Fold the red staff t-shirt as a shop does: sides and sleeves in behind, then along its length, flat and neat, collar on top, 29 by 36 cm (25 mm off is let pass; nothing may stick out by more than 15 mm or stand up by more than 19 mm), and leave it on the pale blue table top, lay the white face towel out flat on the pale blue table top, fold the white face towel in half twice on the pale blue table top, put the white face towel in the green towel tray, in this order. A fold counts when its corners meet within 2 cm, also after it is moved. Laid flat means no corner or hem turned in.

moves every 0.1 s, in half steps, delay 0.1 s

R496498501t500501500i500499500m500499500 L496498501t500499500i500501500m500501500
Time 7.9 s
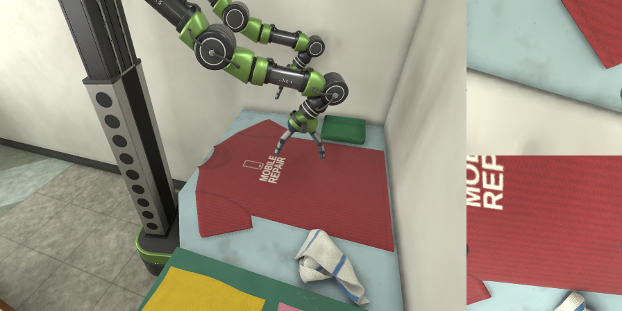C537 R549633426500600500599500487126t500425646i512574647m488574647e486547435 L564633536500600500401500513126t500575645i512426647m488426647e501547544

R498498501499498498500t500509500i500491500m500491500 L495500497499498498500t500491500i500509500m500509500
R499498498501496498500t500512500i500488500m500488500 L496504493501496496500t500488500i500512500m500512500
R505500494500490494500t500511500i500489500m500489500 L492512481502490491500t500489500i500511500m500511500
R509504489501482489500t500510499i500490499m500490499 L489520470504484486500t500489500i500511500m500511500
R514506483500474485500t500511500i500489500m500489500 L481530458505476482500t500489500i500511500m500511500
R515506481499468484500t500511500i500489500m500489500 L476534449506472479500t500489500i500511500m500511500
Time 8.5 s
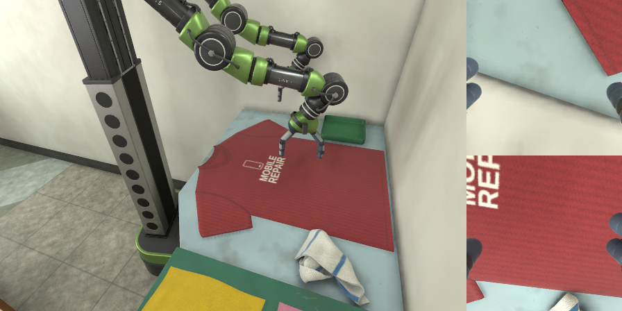C537 R551634425503600500600497492104t500439646i512560647m488560647e486547435 L564635533504600501400504509104t500561646i512440647m488440647e498549544

R517506480497464484500t500512500i500488500m500488500 L469534445506466477500t500489500i500511500m500511500
R515506479497462484500t500511500i500489500m500489500 L464530444504464478500t500489500i500511500m500511500
R516504478497460484500t500511500i500489500m500489500 L456526444501462481500t500489500i500511500m500511500
R515502479495460485500t500511500i500488500m500488500 L450522446499462482500t500489500i500511500m500511500
R513500479494460487500t500512500i500488500m500488500 L445518448497462484500t500489500i500512500m500512500
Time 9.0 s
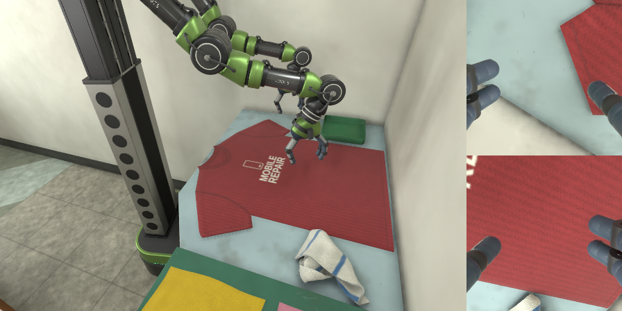C537 R555635421514599502598486517070t500456646i512543647m488543647e483550435 L558642522518598508403519486071t500545646i512457647m488457647e485559541

R511500480495460489500t500501500i500499500m500499500 L439516451496462487500t500499500i500501500m500501500
R508498479493460490500t500512498i500491499m500491499 L436510453495460489500t500489498i500509499m500509499
R506498477493460492500t500504500i500496500m500496500 L430506456493460490500t500495500i500504500m500504500
R506496477491458492500t500513497i500490498m500490498 L427502457491460492500t500489498i500509499m500509499
R504494478490458495500t500524492i500480495m500480495 L421500459490462495500t500477492i500519495m500519495
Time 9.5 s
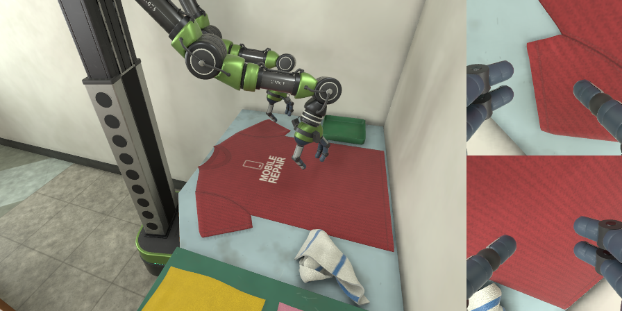C537 R558636417521598503587480545045t500469645i512531647m488531647e479553435 L546645512524596511413527458046t500532645i512468647m488468647e468567541

R502494479489458497500t500498500i500501500m500501500 L418496462487462498500t500501500i500501500m500501500
R501494477489460497500 L414492463487462500500i500496501m500496501
R499492477487460500500 L412486466486460502500
R497492476487460500500t500494502i500505501m500505501 L408484465487462504500
R494490475486460502500 L405480468485462507500
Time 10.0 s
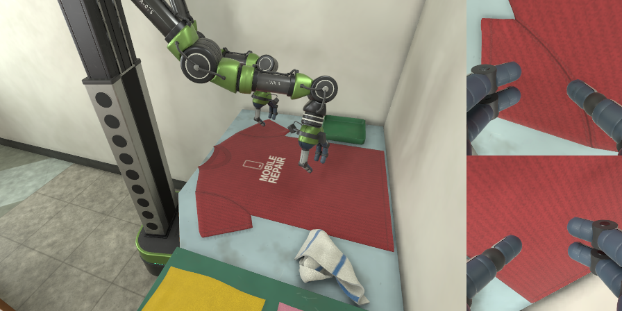C537 R559635412522597503569482570041t500471645i512528646m488528646e475556435 L529645504523597511429524434040t500529645i512472646m488472646e451572546

R494488475486460502500 L401476471484464509500
R494488473485460505500 L400472474483464512500
R492488473483462505500 L400468474483464513500
R492488475483464505500 L403466477484466515500
R491488478485468505500 L410464479484470515500
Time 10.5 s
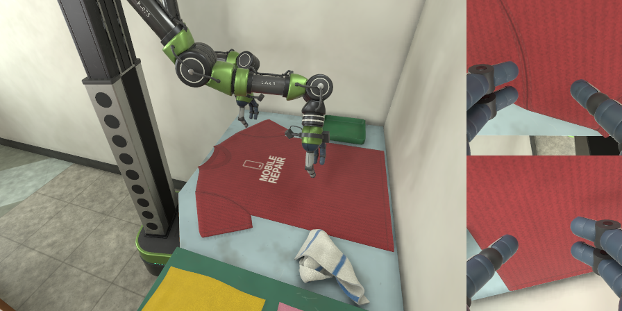C537 R558633406519598499546492588044t500469646i512530647m488530647e472558435 L509640497515599505449512415043t500531645i512471646m488471646e435574553

R492490481487474506500 L426470485488478514500
R493490485491482505500 L447476489490484509500
R497494490494488502500 L467486495493490506500
R497496497
hold
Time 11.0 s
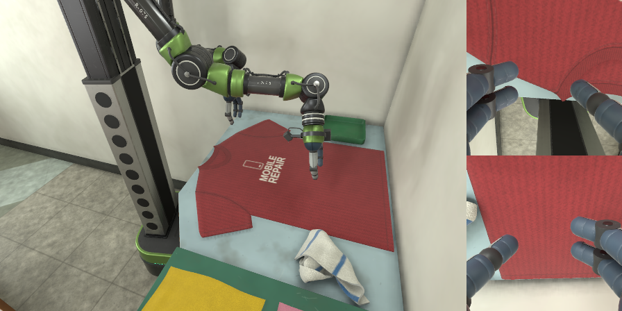C537 R557631402516598494529501596044t500469646i512530647m488530647e469560436 L494634494506600499463501407043t500531645i512471646m488471646e426573559

hold
hold
hold
R498498501
R496498501 L496498501
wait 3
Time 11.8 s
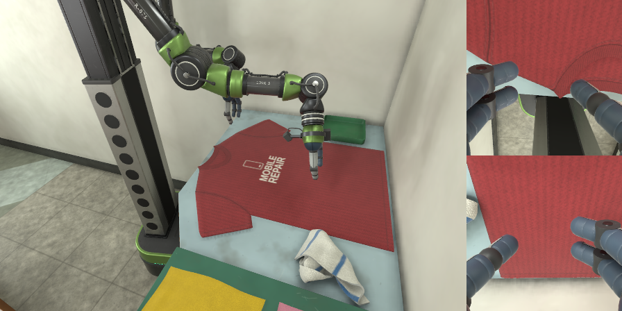C537 R556631402517598494528501596044t500469646i512530647m488530647e468561436 L494634494505600498463500407043t500531645i512471646m488471646e425573560

hold
R498496501
hold
Re502510499 L498498501e502512499
Re500520500 Le502520499
Re500528500 Le502528499
R498496501e500532500 Le502532499
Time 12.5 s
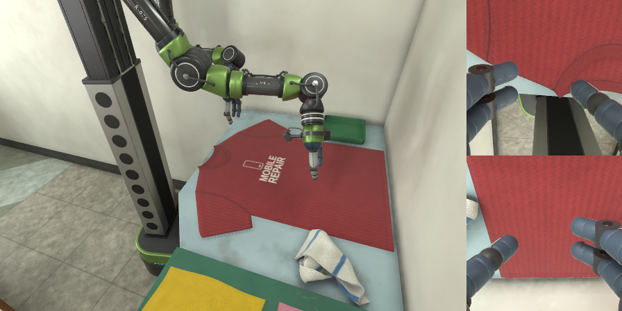C537 R556631402516598494528501596044t500469646i512530647m488530647e468562436 L493634494505600498463500407043t500531645i512471646m488471646e425574560

Re500536500 Le503536497
Re500542500 Le503542497
Re500546500 Le505548496
Re502550499 Le505552496
Re502552501 L498496501e507554496
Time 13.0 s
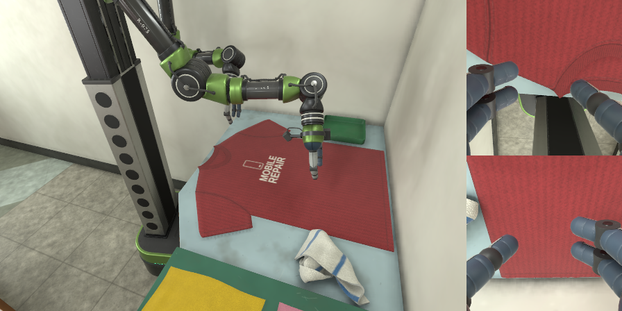C537 R556631402517598494528501596044t500469646i512530647m488530647e467570436 L493634494505600498463500407043t500531645i512471646m488471646e425582560

Re504552501 Le508556493
Re506552500 Le510556493
Re506550500 Le512556492
Re508548500 Le512556492
Re510548499 L498500501e514554492
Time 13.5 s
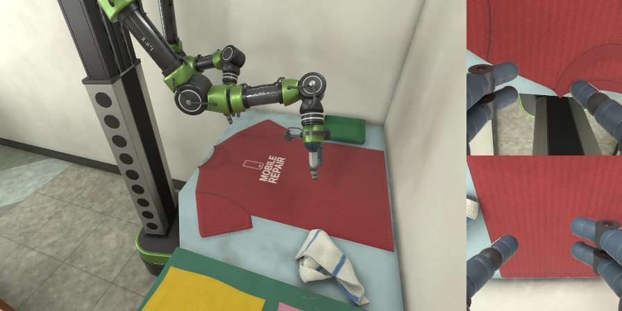C537 R556631402517598494529501596044t500469646i512530647m488530647e467582436 L493633494505600498463500407043t500531645i512471646m488471646e426593559

Re510548499 Le515554489
Re512546498 Le517556488
Re512546498 Le517556488
Re512542498 Le517552488
Re512536498 Le517544488
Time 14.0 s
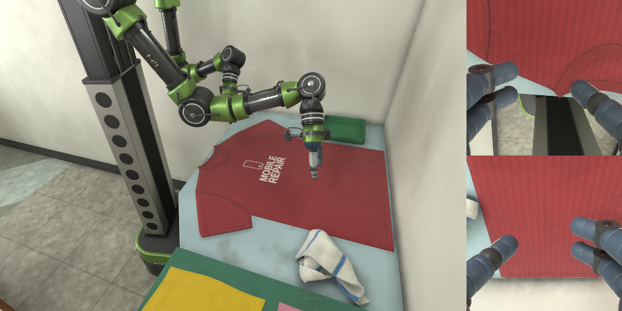C537 R556631402517598494529501596044t500469646i512530647m488530647e468592436 L493633494505600498463500407043t500531645i512471646m488471646e429605557

Re510528499 L498500501e515536489
R499500502e508522500 Le512528492
Re508516500
R499500502
R498500501
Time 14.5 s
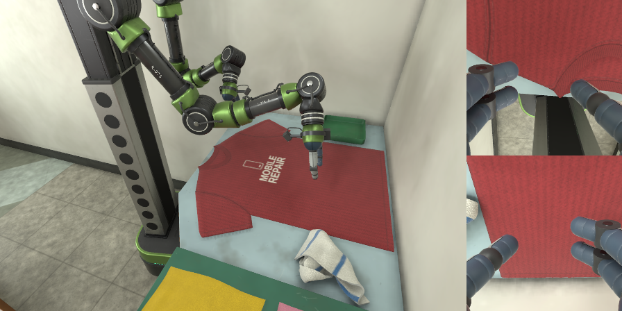C537 R556631402517598494528501596044t500469646i512530647m488530647e470598436 L494633494505600498463500407043t500531645i512471646m488471646e431612556

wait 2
R496500499
B500500501
R493498496500502500500 L498500499500502500500 B500500503
R491498492 L497500497 B500499504
R488498489500504500500 L496500495500504500500 B501499506
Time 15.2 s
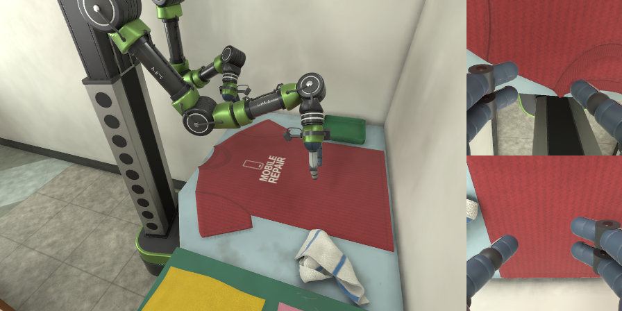C537 R556631402517598494528501596044t500469646i512530647m488530647e470599436 L493633494505600498463500407043t500531645i512471646m488471646e432613556

R485500486 L496500493 B501499507
R483500484500504500500 L498500492500504500500 B501499509
R480500481500504500500 L498500492500504500500 B501498510
R477498478500506500500 L495500491500506500500 B501498511
R475500474500506500500 L494500487500506500500 B501498512
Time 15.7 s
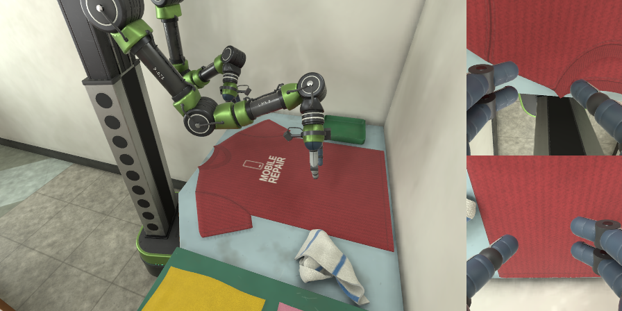C537 R557631402517598494528501596044t500469646i512530647m488530647e470600436 L494634494505600498464500407043t500531645i512471646m488471646e431613555

R472498471500508500500 L493498485500508500500 B501498514
R470498469498508501500 L493498485500508500500 B501497515
R467498466498508501500 L493500485500508500500 B501497516
R466500464500508500500 L493500483500508500500 B501497517
R464498463500508500500 L494500481500508500500 B502497519
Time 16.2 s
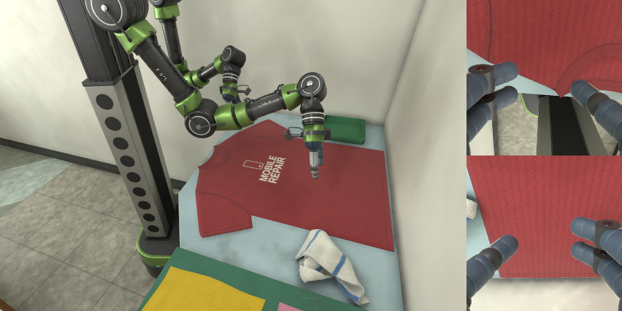C537 R557631402516598494528502596044t500469646i512530647m488530647e471601436 L494633494505600498463500407043t500531645i512471646m488471646e431613554

R463498459500510500500 L494498479500510500500 B502497520
R460498458500510500500 L494500479500510500500 B502497521
R458500456500512500500 L492500480499512498500 B502497521
R455498455500512500500 L492500480499512498500 B502496522
R455498453500512500500 L491498478500512500500 B502496523
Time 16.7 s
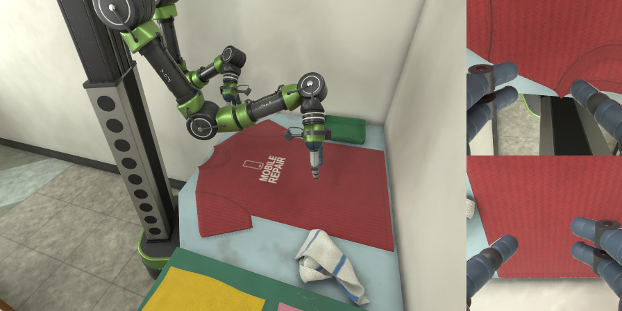C537 R557631403517598494528501596044t500469646i512530647m488530647e472604436 L494634494505600498464500407043t500531645i512471646m488471646e430613552

R454498451498512501500 L491498476500510500500 B502496523
R453500449498512501500 L491498476500512500500 B502496524
R453498449498512501500 L492500475498512501500 B502496524
R451498448500512500500 L492500475498512501500 B502496525
R449498449500512500500 L490500474500512500500 B502496525
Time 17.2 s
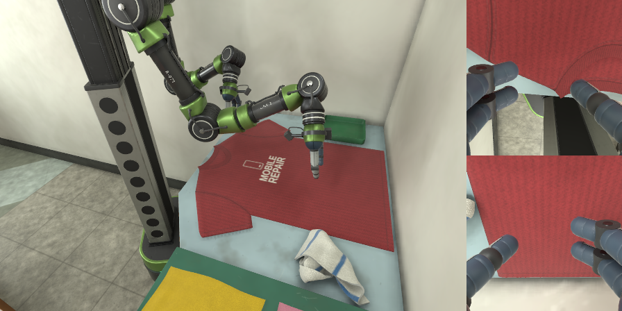C537 R557631403516598494528502596044t500469646i512530647m488530647e473606437 L494633494505600498464500407043t500531645i512471646m488471646e428613550

R449498449500512500500 L490498474500512500500 B502496526
R448498447500514500500 L490498474500514500500 B502496526
R450498446500514500500 L491498476500514500500 B502496526
R448500447500514500500 L491500476500514500500 B502496525
R448498447498512501500 L491500476500512500500 B503496525
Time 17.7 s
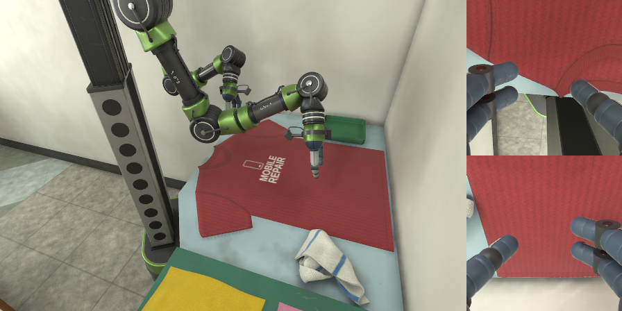C537 R557631403517598494528501596044t500469646i512530647m488530647e474608438 L494633494505600498464500407043t500531645i512471646m488471646e427613548

R448498447498512501500 L490500474500512500500 B503496525
R451498448498512501500 L492498475498512501500 B502496525
R451498450500512500500 L492498475498512501500 B502496525
R451498450500512500500 L491498476500512500500 B502496524
R451498450500512500500 L491500476500512500500 B502496523
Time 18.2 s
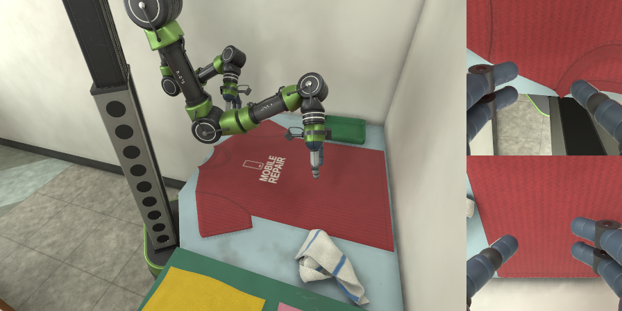C537 R557631403517598494528501596044t500469646i512530647m488530647e475609439 L494633494505600498464500407043t500531645i512471646m488471646e426613546

R454498451500512500500 L491500476500512500500 B502496523
R455498453500512500500 L491498478499512498500 B502496523
R458498456498512501500 L492498480499512498500 B502496522
R458498458498512501500 L492500480500510500500 B502497520
R461498460498510501500 L492500480500510500500 B502497519
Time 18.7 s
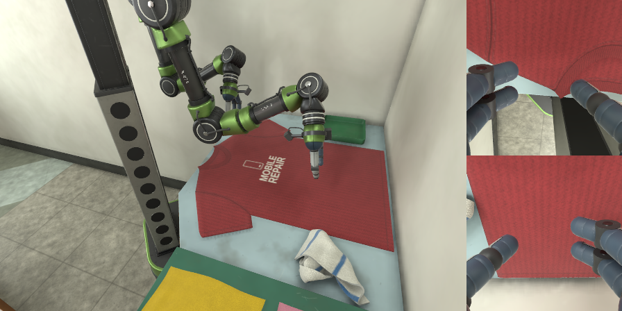C537 R557631403517598494528501596044t500469646i512530647m488530647e476611441 L494633494505600498464500407043t500531645i512471646m488471646e425612544

R461498460500510500500 L492500481500510500500 B501497518
R464498463500508500500 L493498483500508500500 B501497518
R466498464500508500500 L493498483500508500500 B501497517
R467498468500508500500 L493498483500508500500 B501498516
R470498469500508500500 L493500485498508501500 B501498514
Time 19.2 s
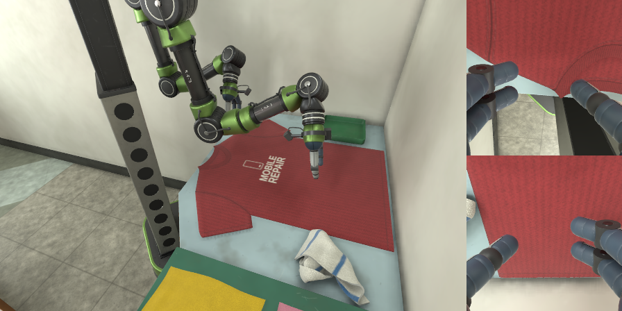C537 R557631402516598494528501596044t500469646i512530647m488530647e477611443 L494634494505600499464500407043t500531645i512471646m488471646e424612542

R473498473500506500500 L494500487498506501500 B501498512
R476498476500506500500 L495500489500506500500 B501498511
R479498477500506500500 L495498489 B501498510
R480498481 L495498491499504498500 B501498509
R483498484498504501500 L494498493500504500500 B501499508
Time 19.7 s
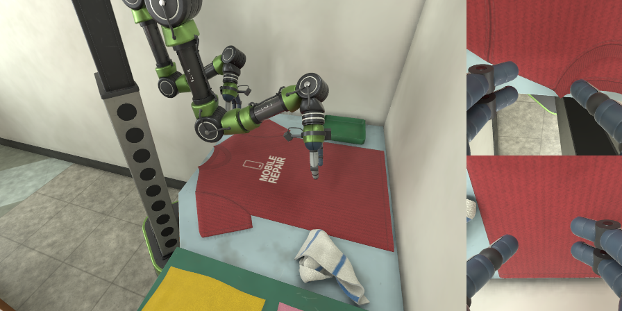C537 R557631402516598494528501596044t500469646i512530647m488530647e477612444 L494634494505600498463500407043t500531645i512471646m488471646e424612540

R486498488 L496500493 B501499506
R487498491 L494500495500502500500 B500499504
R490498495500502500500 B500500503
hold
hold
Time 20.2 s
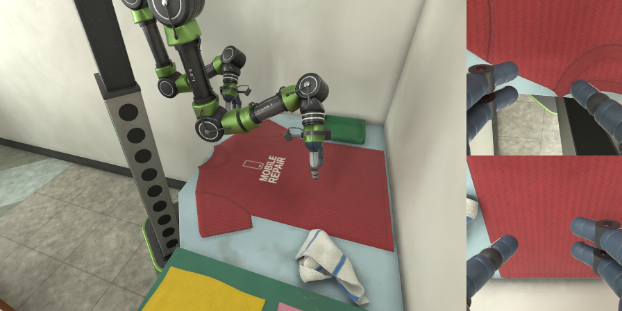C537 R557631402516598493528502596044t500469646i512530647m488530647e477612445 L494634494505600498464500407043t500531645i512471646m488471646e423612540

hold
R498498499 L498498501500502500500
hold
hold
hold
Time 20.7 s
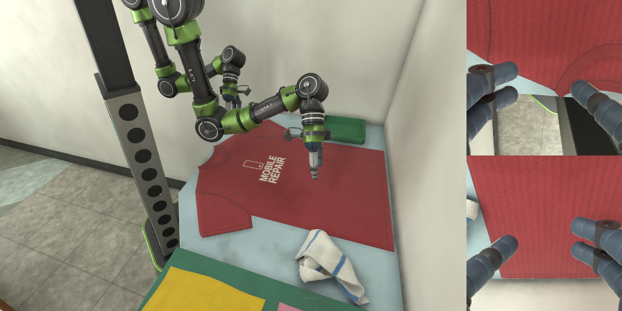C537 R556631402516599494529502596044t500469646i512530647m488530647e477612445 L494634494505600498463500407043t500531645i512471646m488471646e423612540

R505500496 L494502493
R515502493 L489506485
R535508483 L480516468500498500500
R551512476 L473524452
R569516467500502500500 L464532436500498500500
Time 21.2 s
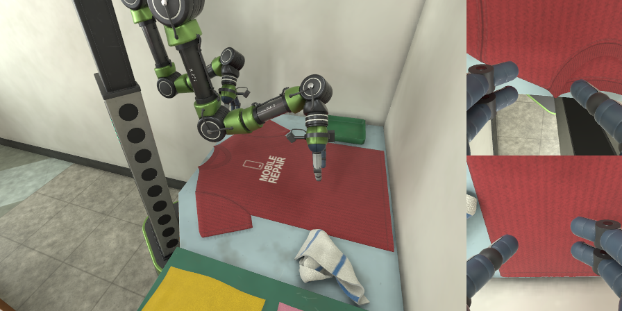C537 R560632400516599494529502596044t500469646i512530647m488530647e479612444 L492635491505600498463500407043t500531645i512470646m488470646e423612540

R580520461 L460536424500498500500
R588522459501502502500 L456538417
R590522458 L454540416499498502500
R588522459 L454540416499496502500
R584526460 L454540416
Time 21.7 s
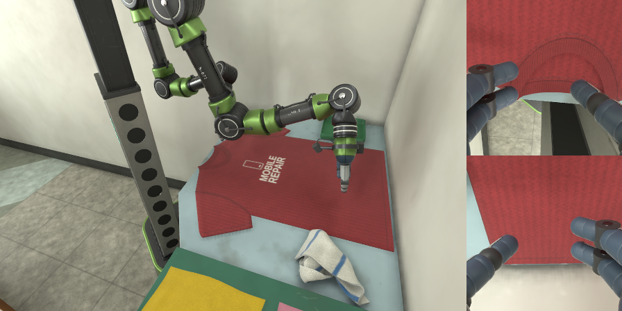C537 R578637392514599494530502595044t500469646i512530647m488530647e495607439 L484643474504600499465501406043t500531645i512470646m488470646e420612538

R577532464502502499500 L453538414
R568538469 L453538414
R555546475 L453536412
R544552480 L454536411
R537556485500500500500 L454534411
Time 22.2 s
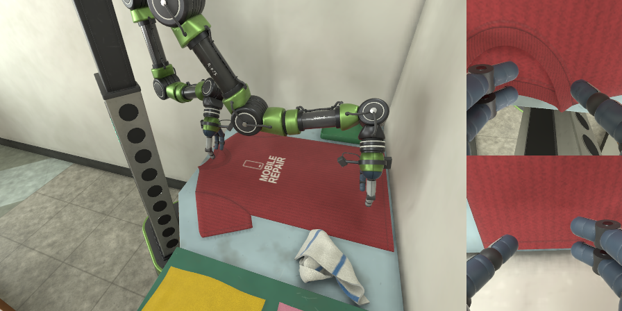C537 R593645384514599495531501595044t500469646i512530647m488530647e509600433 L474651456503600499466500406043t500531645i512470646m488470646e419612535

R534556488 L453534414
R530554489 L457530419
R526548490500500500500 L462528428
R519536492 L471520446
R511524495 L478514463
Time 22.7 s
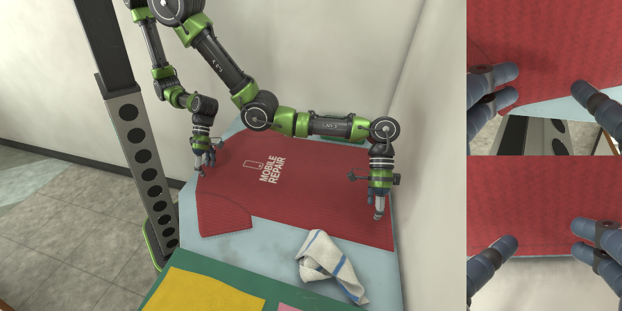C537 R600657382513599495531501595044t500469646i512530647m488530647e516594430 L466658439503600499466500406043t500531645i512470646m488470646e421611528

R506512498
hold
L496500499
hold
hold
hold
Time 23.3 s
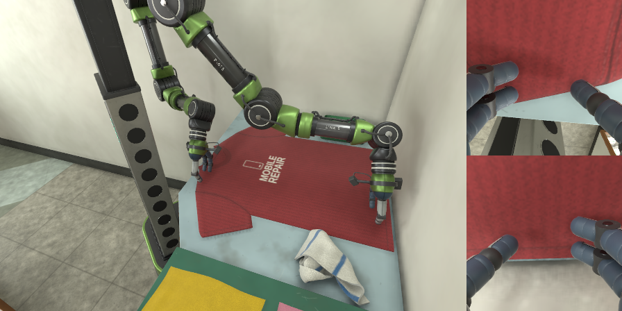C537 R601660381513599495531501595044t500469646i512530647m488530647e519592430 L464660436503600499466500406043t500531645i512470646m488470646e421610526

R498498501 L498500501
R498502501 L498504501
R498506501 L498508501
R498512501 L496514501
R500516500 L496518501
R500520500 L494522502
R500520500 L494522502
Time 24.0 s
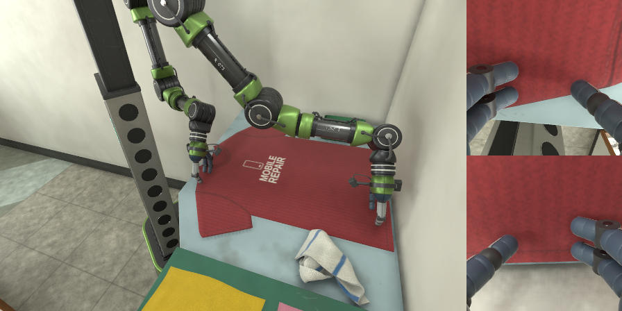C537 R602662381513599495531501595044t500469646i512530647m488530647e519592429 L464662436503600499466500406043t500531645i512470646m488470646e421610526

R500518500 L494520502
R500512500 L496514501
R500508500 L496510501
hold
hold
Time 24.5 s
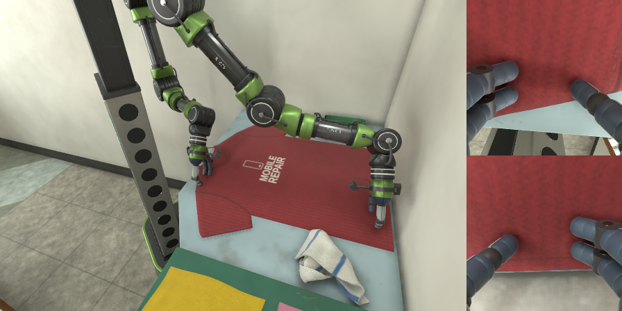C537 R602665381513599495530500595044t500469646i512530646m488530647e521590429 L463665436504600499466500406043t500531645i512470646m488470646e421610526

R498506499i500501501
Lt500500501
hold
Ri500501502 Lt500501501i500499500
Rt500505500i500496501m500495500 Lt500495500i500505500m500504501
R498506499499500502500 L497508503501498502500
R498508499502500506500t500505500m500495500 L499508502501500504500t500495500
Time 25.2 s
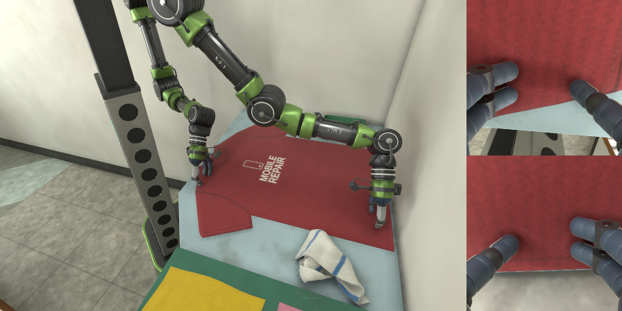C537 R602665381513599496530500595040t500471646i512529646m488528647e521590428 L463665436504600498466500406041t500529646i512471646m488471646e421610526

R498508499503500510500t500505500i500496500m500495500 L499508502504500505500t500495500i500505500m500505500
R496506499505500509500t500505500i500496500m500495500 L499508502504500505500t500495500i500505500m500505500
R496506499504500507500t500505500m500495500 Lt500495500i500505500m500505500
R496506501504500505500t500505500i500496501m500495500 Lt500495500i500505500m500505500
Rt500505500i500496500m500495500 L497508503501500502500t500495500i500505500m500504500
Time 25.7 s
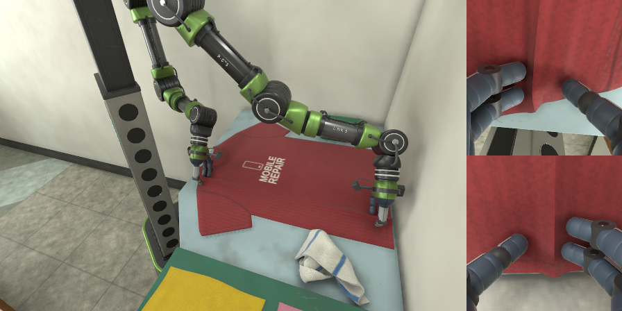C537 R603665380508600498530499595029t500478645i512526646m488521647e525586427 L463665435501600500466500406029t500523645i512477647m488476646e422610525

Rt500505500i500496500m500495500 Lt500495500i500505500m500504500
R494506502t500505500i500495500m500495500 Lt500495500i500505500m500504500
Rt500505500m500495500 Lt500495500i500505500m500504500
Rt500505500i500496500m500495500 Lt500495500i500505500m500504500
Rt500505500i500496500m500495500 Lt500495500i500505500m500504500
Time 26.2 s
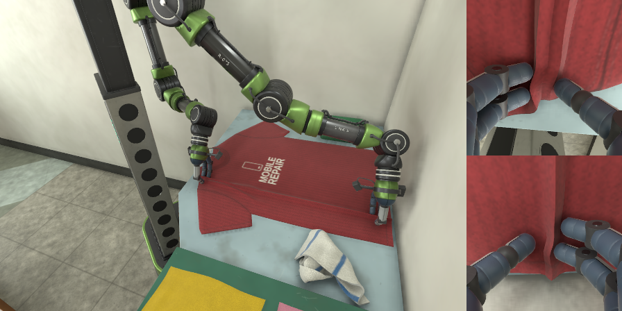C537 R603665381507600499530499595017t500484645i512522646m488515647e526585427 L463665436500600499466500406017t500516645i512483646m488481646e422610525

Rt500505500i500496500m500495500 Lt500495500i500505500m500504500
Rt500505500i500496500m500494499 Lt500495500i500505500m500504500
Rt500505500i500496500m500494499 Lt500495500i500505500m500504500
Rt500505500i500496500m500494499 Lt500496500i500505500m500504500
Rt500505500i500496500m500495500 Lt500495500i500505500m500504500
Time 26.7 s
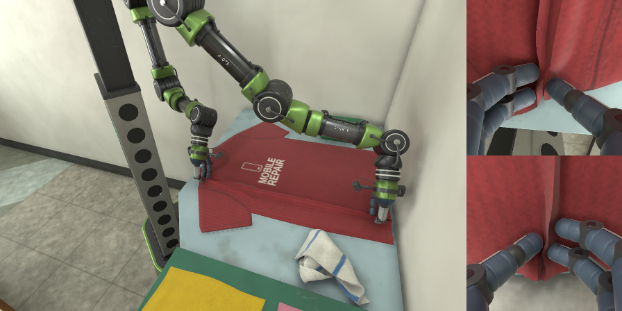C537 R602665381507600499530499595006t500490646i512517646m488509647e526585427 L463665435500600499466500406006t500510645i512488647m488486646e422610525

Rt500499500i500496501m500494500 Lt500498500i500505500m500504500
Ri500496501m500494500 Lt500501500i500505500m500504500
Ri500495500m500493499 Li500503500m500505500
Ri500494500m500494499 Li500501500m500505500
Ri500494500 Lm500506500
Ri500494500m500497499 Lm500506500
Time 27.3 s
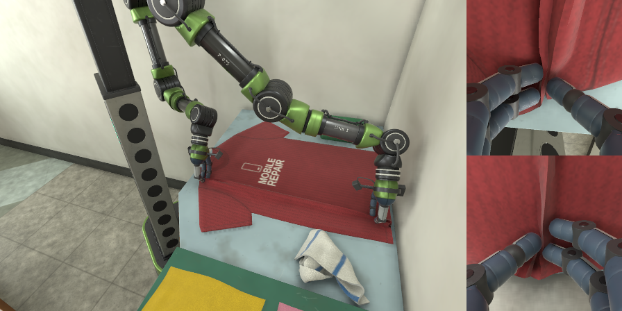C537 R603665381507600499530499595002t500489646i512512647m488505648e526585427 L464665436500600500466500406003t500511646i512491647m488490647e422610525

Ri500494500 Lt500494498i500505498m500505498
Rt500502499i500498499m500496498 Lt500481490i500516493m500514493
Rt500514493i500490495m500487493 Lt500470481i500525487m500523487
Rt500526485i500481489m500477487 Lt500467478i500527485m500526485
Rt500533478i500474486m500471482
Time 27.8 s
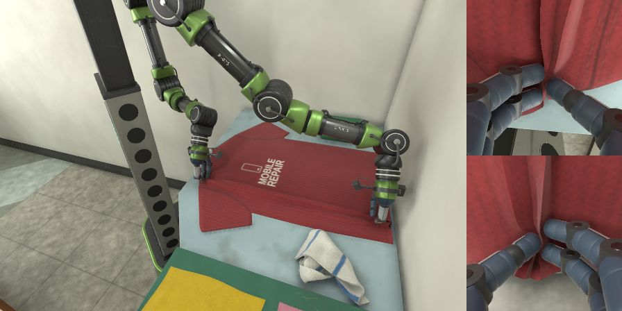C537 R603665381507600499530499595000t500489645i512508646m488503647e526585427 L463665436500600500466500406001t500510645i512492646m488492646e422610525

Ri500477487
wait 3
R496500501 L497502505
R497492503 L498494507
R500478506499500498500 L497480511499500498500
R503462511 L498464515
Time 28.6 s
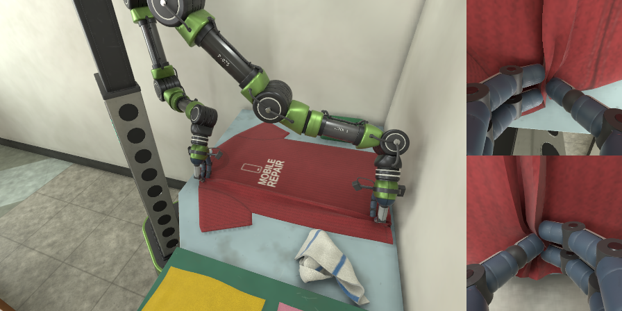C537 R602665381507600499530499595000t500491644i512504644m488503647e525586427 L464665436500600500466500406000t500510645i512493646m488493646e422610525

R506450521498500494500 L501452523499500496500
R509442531500500492500 L505446530496500495500
R509442537502500491500 L509446537496500493500
R512442540501500489500 L510446541494500493500
R512446540501500489500 L513448542494500493500
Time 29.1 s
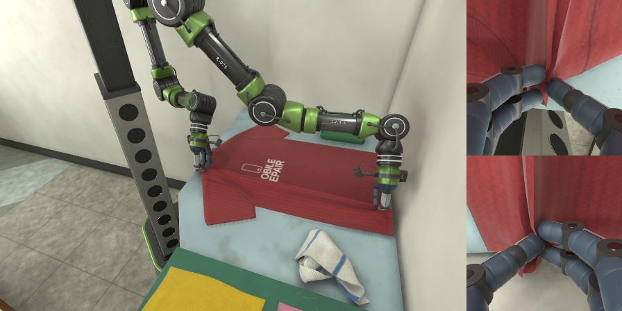C537 R605654386512599499530498595000t500492644i512504644m488503647e522590430 L465655441504600497466499406000t500510645i512493646m488493646e420611529

R515448542501500489500 L513448542496500493500
R512452538502500491500 L512452540496500495500
R510456534502500491500 L511456536496500495500
R508466527 L506468527497500497500
R506476519501500496500 L503478518
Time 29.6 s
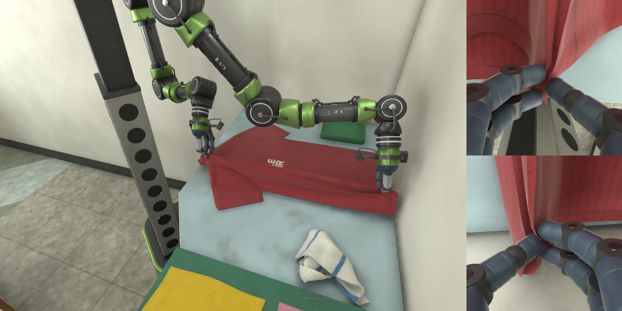C537 R608645394519598499530495595000t500492644i512504644m488503647e519592434 L468645450508600494466497406000t500510645i512493646m488493646e418612534

R501486510 L501488510499500498500
hold
hold
hold
hold
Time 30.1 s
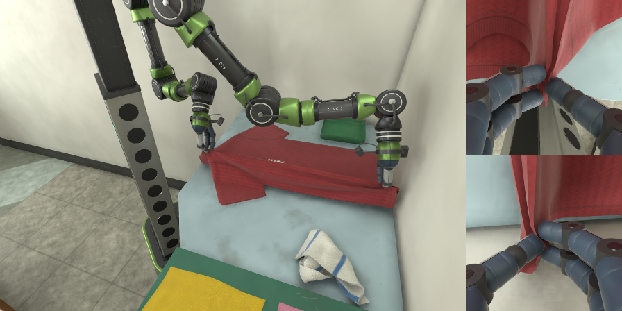C537 R609642396520598499530494595000t500492644i512504644m488503647e519593435 L469642451509599493466496406000t500510645i512493646m488493646e417612536

hold
hold
hold
hold
hold
